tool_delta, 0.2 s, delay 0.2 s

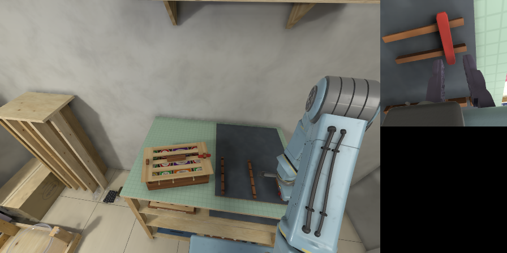R 401 692 338, 17 99 -3, -14 0 -99, 24. Camera 740, 0 68 73, 100 0 0

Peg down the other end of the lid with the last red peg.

R501504510500500500500
